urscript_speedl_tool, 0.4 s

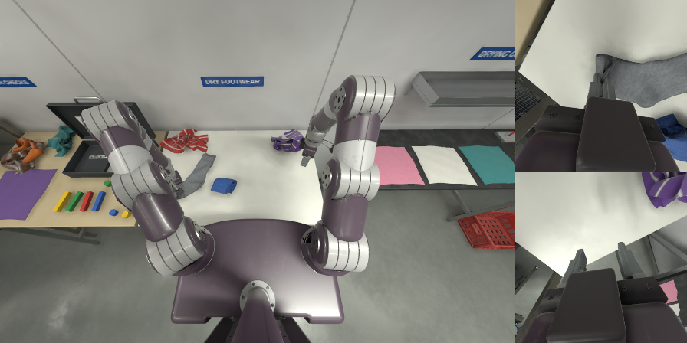R 227 676 460, 0 100 1, 35 -1 94, 60. L -414 781 347, -21 98 1, 79 17 59, 6. Base. Head 0 60. Camera 1689, 0 87 50, 100 0 0

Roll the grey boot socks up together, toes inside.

speedl(in_tool([0.000, 0.000, 0.000, 0.00, 0.00, 0.00]), a=5) # right
rq_move(92) # right
speedl(in_tool([-0.001, 0.030, -0.007, 0.50, 0.00, 0.07]), a=5) # left
rq_move(254) # left
set_base([0.000, 0.000, 0.000])
set_head([0.00, 0.00])
